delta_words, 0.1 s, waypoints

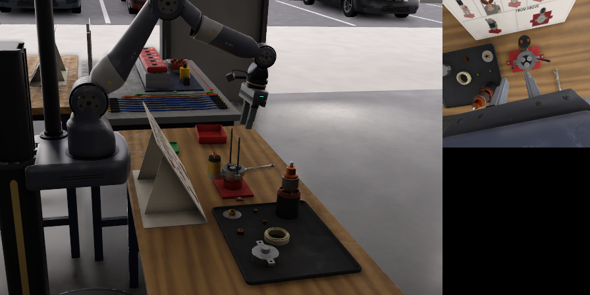R 104 529 1578, -18 98 -5, -35 -1 94, 36. Base. Camera 783, 2 36 93, 100 -4 0

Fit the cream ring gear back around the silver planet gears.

R right 24 down 15 near 76 tipaway 1 ccw 10 tipright 2 open 46 B500499500
